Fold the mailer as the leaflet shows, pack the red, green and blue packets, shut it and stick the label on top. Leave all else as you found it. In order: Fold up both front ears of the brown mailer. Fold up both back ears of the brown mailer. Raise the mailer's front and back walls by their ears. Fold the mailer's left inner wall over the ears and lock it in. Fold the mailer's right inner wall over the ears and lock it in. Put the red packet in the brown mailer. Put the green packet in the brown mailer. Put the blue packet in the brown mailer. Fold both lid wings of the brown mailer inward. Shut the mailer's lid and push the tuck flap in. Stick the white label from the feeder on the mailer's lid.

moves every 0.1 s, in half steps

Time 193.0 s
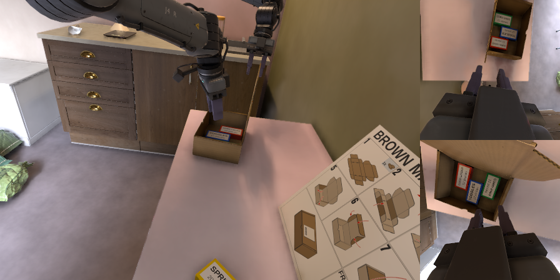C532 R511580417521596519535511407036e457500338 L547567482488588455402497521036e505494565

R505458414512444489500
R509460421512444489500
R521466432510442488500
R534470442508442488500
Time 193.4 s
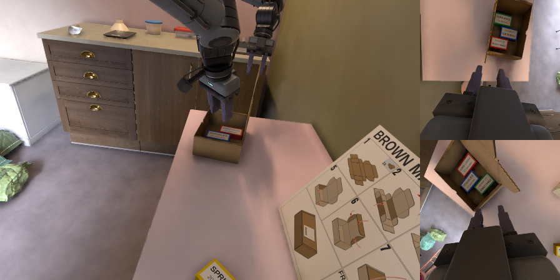C532 R515572401518592535573512432036e458482320 L547567482488588455402497521036e505494565

R546476452506444486500
R554480461506444486500
R559484467506444486500
R558486471505448487500
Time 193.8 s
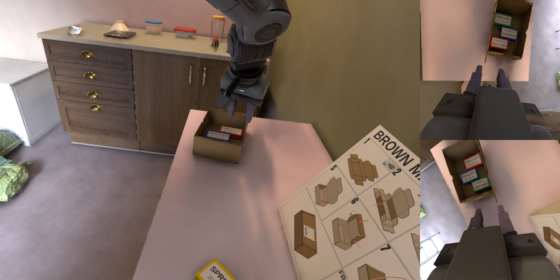C532 R526568392510589545595505469036e466476316 L547567482488588455402497521036e505494565

R536492483503468492500
R512498495500488497500
hold
hold
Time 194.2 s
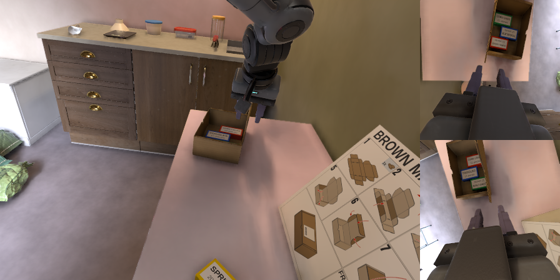C532 R529567391508588546598503479036e470477317 L547567482488588455402497521036e505494565

R503500500500502503500 L511500498500500503500
R506506503501500504500 L519508494e527498491
R509542522 L511540476e523508481
R505576541500500500464 L496574463500500500464e509526465
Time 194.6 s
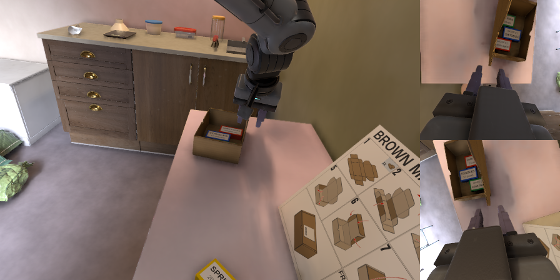C532 R531571392506588547598504479036e472480319 L549571480487588455402496521036e509495563

R500568538 L487568465
R501540521 L494540479
R504516507 L499516490
hold
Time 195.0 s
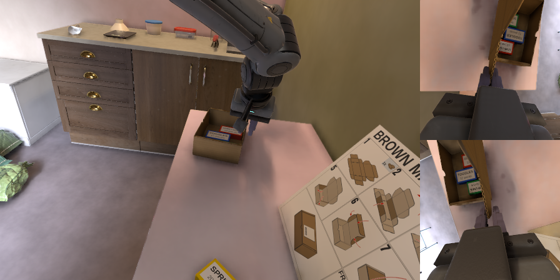C532 R531581398506588547598504479016e474487325 L548581474487588455402496521007e508499557

R500500500
hold
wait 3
R487500504499524496500 L484502501500476497500
R474500510498550491500 L472502502499450493500
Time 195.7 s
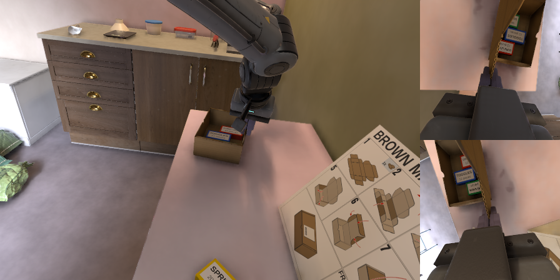C532 R531581398511588546596503472006e471487324 L547581474491588454401497514006e505499559

R461502517499560490500 L457504501498440491500
R467502520499560490500e432500500 L462504497496440490500
R475504523500560489500 L468504492496440490500
R475504526500560489500 L467504487496440490500
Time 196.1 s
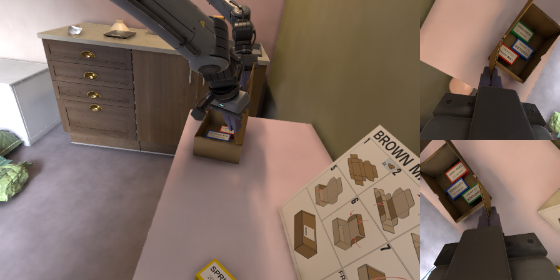C532 R524581401536587534574496433006e455486323 L540582475519587454405504469006e483497566

R478506529503560489500 L467506484495440491500
R480506529503558489500 L470506485492440491500
R483506529505558487500 L471508483491440490500
R483508529506560489500 L472508482490442493500
